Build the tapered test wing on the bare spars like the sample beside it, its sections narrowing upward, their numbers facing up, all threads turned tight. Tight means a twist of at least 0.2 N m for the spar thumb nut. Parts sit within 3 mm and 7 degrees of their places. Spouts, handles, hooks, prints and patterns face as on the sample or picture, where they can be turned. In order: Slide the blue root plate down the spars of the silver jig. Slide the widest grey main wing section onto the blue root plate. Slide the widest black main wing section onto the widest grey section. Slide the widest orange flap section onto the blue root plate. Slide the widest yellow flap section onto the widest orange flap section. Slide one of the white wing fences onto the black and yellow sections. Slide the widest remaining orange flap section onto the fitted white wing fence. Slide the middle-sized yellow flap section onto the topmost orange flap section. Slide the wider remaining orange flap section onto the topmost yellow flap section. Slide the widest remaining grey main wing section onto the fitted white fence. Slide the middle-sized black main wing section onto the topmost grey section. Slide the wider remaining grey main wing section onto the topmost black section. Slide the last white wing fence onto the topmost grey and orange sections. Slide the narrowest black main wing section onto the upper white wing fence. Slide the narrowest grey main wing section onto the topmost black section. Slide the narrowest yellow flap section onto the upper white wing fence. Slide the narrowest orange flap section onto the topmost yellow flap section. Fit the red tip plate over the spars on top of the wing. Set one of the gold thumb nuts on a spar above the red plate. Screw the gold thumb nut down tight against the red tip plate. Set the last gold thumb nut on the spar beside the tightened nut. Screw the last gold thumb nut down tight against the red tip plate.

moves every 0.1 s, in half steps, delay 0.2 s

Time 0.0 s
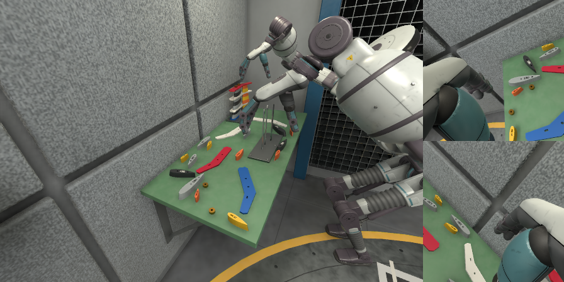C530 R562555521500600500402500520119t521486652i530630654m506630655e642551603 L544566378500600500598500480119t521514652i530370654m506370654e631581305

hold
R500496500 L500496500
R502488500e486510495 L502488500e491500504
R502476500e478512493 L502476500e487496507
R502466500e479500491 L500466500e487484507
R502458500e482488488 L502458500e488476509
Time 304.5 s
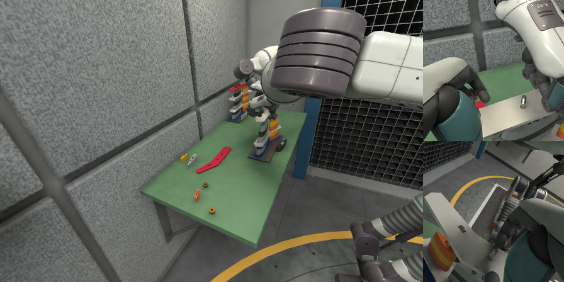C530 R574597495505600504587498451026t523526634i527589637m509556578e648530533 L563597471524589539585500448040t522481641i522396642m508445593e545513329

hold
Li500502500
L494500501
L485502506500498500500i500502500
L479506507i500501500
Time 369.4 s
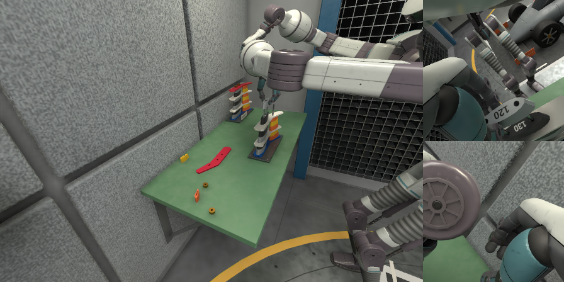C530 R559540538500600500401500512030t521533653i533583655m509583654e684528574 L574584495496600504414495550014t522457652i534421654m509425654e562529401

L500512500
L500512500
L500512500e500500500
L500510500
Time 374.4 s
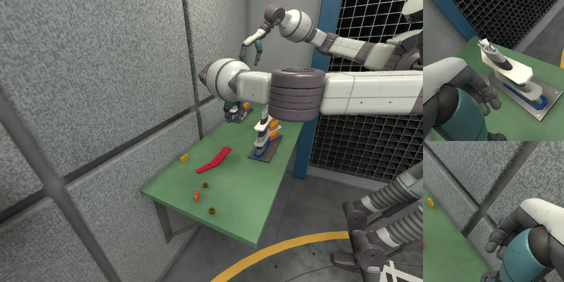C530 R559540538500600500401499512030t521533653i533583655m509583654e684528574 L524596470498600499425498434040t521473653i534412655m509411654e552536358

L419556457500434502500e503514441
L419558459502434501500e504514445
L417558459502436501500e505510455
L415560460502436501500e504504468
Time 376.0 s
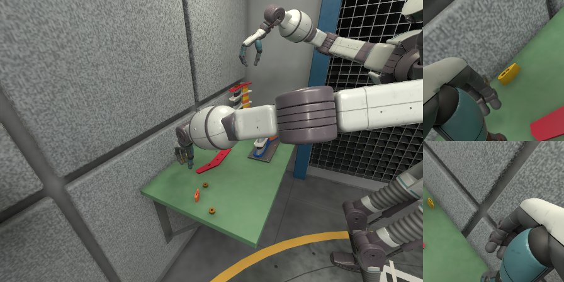C530 R559540538500600500401500512030t521533653i533583655m509583654e684528574 L463639440501600500563500422040t521473653i534412655m509411654e552544343

hold
Li500499500
Lt519493501i501485500m500494502
L500500500500498500500t550469491i502457495m500472504
Lt564444472i503432481m499431495
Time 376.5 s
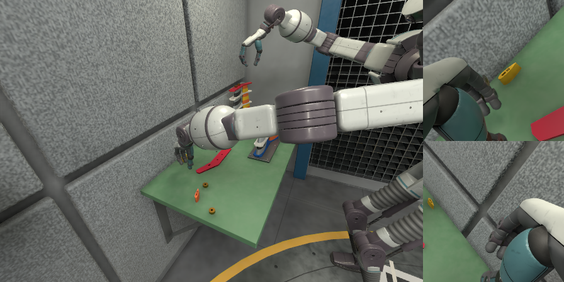C530 R559540538500600500401500512030t521533653i533583655m509583654e684528574 L463639441500600500563500422040t521473653i534412655m509411654e552544343

L500500500500500500500t547426452i502430468m497413475
Lt505424444i501457475
Lt483447460m498465475
Lt483476482i500491491m499488488
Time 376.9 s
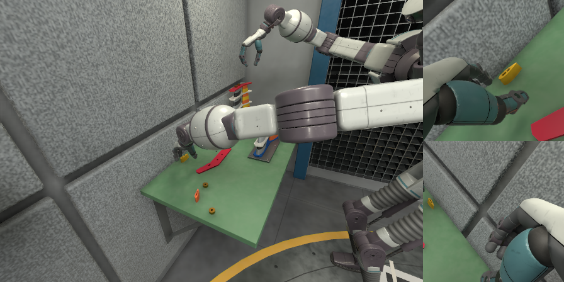C530 R559540538500600500401500512030t521533653i533583655m509583654e684528574 L463639441500600500564500423056t588423630i537346640m508347652e552543343

Lt490495499m500493493
L502500501t496499501m500497497
L511504510t496499501
L521510519t492497500i500499499
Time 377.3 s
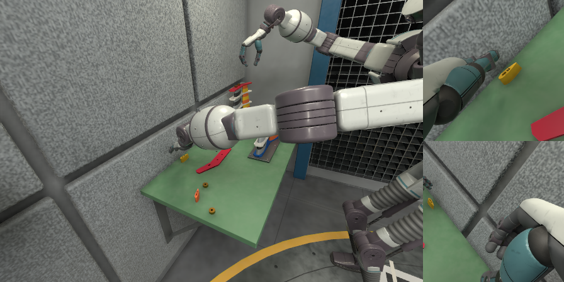C530 R559540538500600500401500512030t521533653i533583655m509583654e684528574 L463639441500600500564500423035t577373591i537324622m506312627e552543343

L535516532t498499500i500500499
L546522542500502500500t502500500e499484519
L543532540t502501500
L533538531t501500500
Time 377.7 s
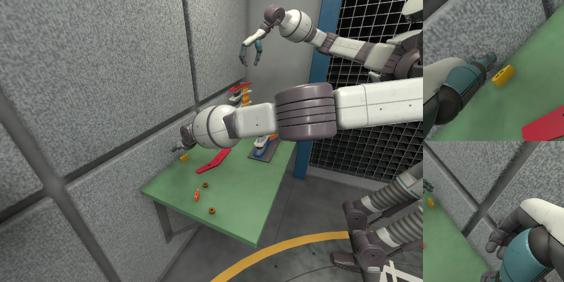C530 R559540538500600500401500512030t521533653i533583655m509583654e684528574 L467641444500600500564500423035t570371592i537323620m506310626e552542344

L519534516
L505520505t499500500
L500508500
Lt499500500
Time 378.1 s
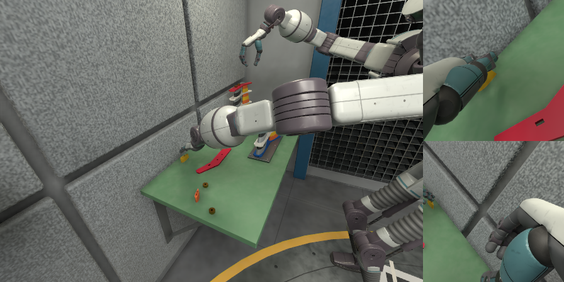C530 R559540539500600500401500512030t521533653i533583655m509583654e684528574 L475648451500600500563500422035t573372592i537323619m506310626e552542349

hold
hold
L500502500
L501504498
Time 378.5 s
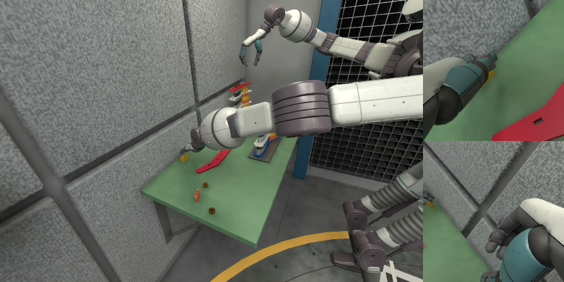C530 R559540538500600500401500512030t521533653i533583655m509583654e684528574 L475649451500600500563500422035t572372592i537323619m506310626e552543349

L503508497
L503510497
L503510497
L501508498
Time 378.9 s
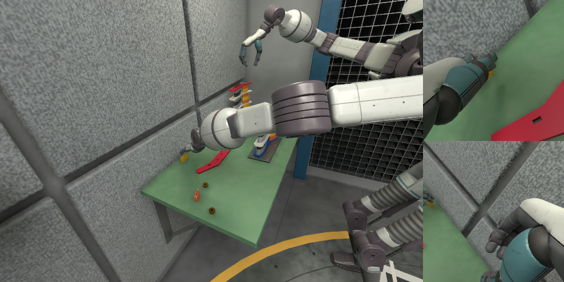C530 R559540538500600500401500512030t521533653i533583655m509583654e684528574 L475650451500600500563500422035t572372592i537323619m506310626e552543349

L501508498
L501508498
L502508500
L500506500
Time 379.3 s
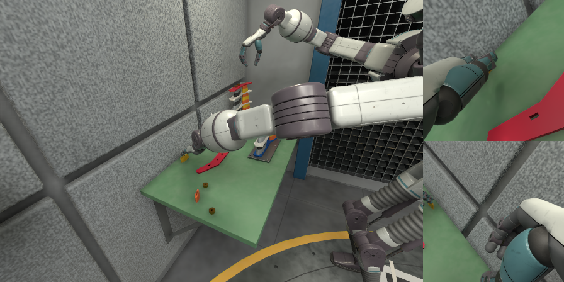C530 R559540538500600500401500512030t521533653i533583655m509583654e684528574 L476652450500600500563500422035t572372592i537323619m506310626e552544348

L500506500
L500506500e500498506
L500508500
L500508500
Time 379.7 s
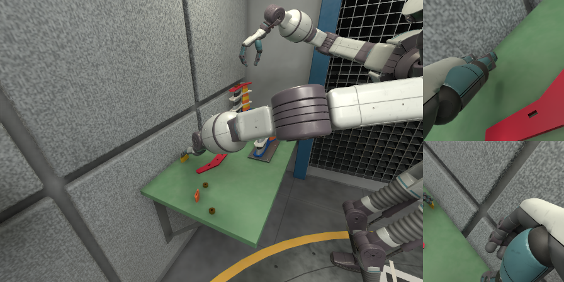C530 R559540538500600500401500512030t521533653i533583655m509583654e684528574 L476653450500600500563500422035t572372592i537323619m506310625e552545348

L500510500
L500498500
Lm500503503
Lm500503503
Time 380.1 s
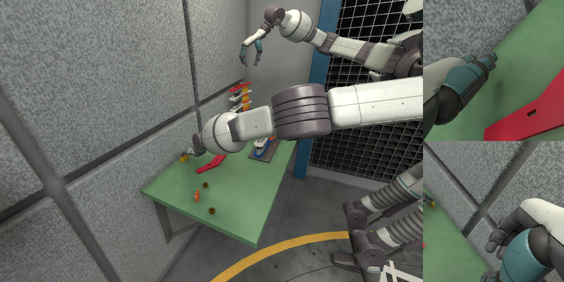C530 R559540538500600500401500512030t521533653i533583655m509583654e684528574 L476654450500600501563501422036t572372592i537323619m506308623e552545349

L500502500
Lm500502502
hold
L502502500m500502503
L503504497
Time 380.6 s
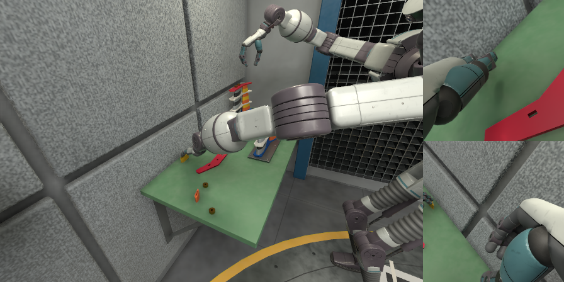C530 R559540538500600500401500512030t521533653i533583655m509583654e684528574 L476654450500600501563501422035t572372592i537323619m506310625e552545349

L506504492497500497500
L511504487
L516504483e501500479
L518504483e502504475
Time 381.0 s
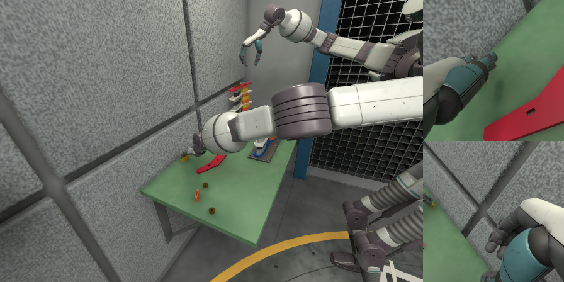C530 R559540538500600500401500512030t521533653i533583655m509583654e684528574 L477654449500600500563500422036t572372592i537323619m506309624e552544348

L518504481m500504504e502504475
L518502483
L517504485m500505505
L510502489
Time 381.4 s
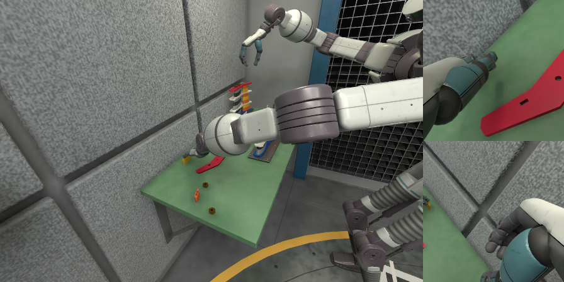C530 R559540538500600500401500512030t521533653i533583655m509583654e684528574 L480654446500600500563500422036t572372592i537323619m506309624e552544343

L507502494
L503500497m500504505
L502496500m500504505
L500486500
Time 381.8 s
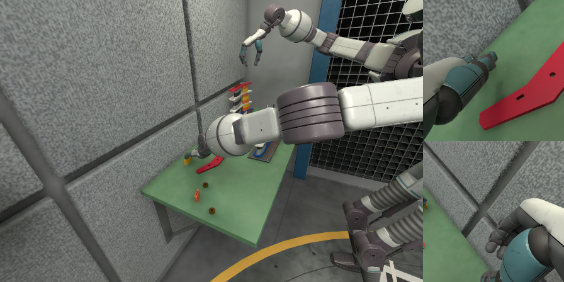C530 R559540538500600500401500512030t521533653i533583655m509583654e684528574 L482653444500600500563500422035t572372592i537323619m506311625e553542340

L500476500
L500464500m500501501
L500456500m500497497
L500458500m500496496e502472493
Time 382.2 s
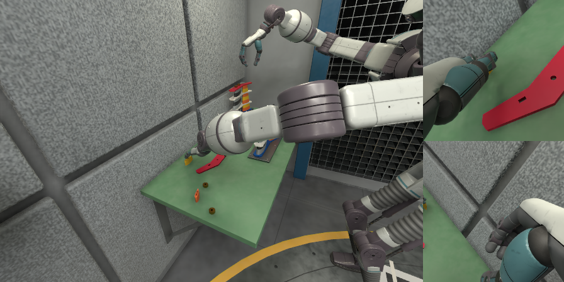C530 R559540538500600500401500512030t521533653i533583655m509583654e684528574 L482650444501600500563499422033t572372592i537323619m506314630e553541339

L500468500
L500482502
hold
hold
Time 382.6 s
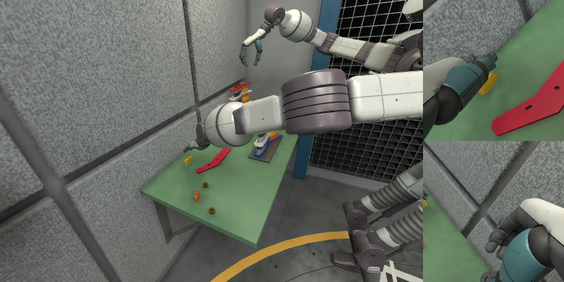C530 R559540538500600500401500512030t521533653i533583655m509583654e684528574 L482641444501600500563499422035t572372592i537323619m506310626e553536338

hold
Lt501500500i500500501
Lt517514508i500508509m501505504
Lt528546529i499518518m502518515
Lt512583550i497537529m502538524
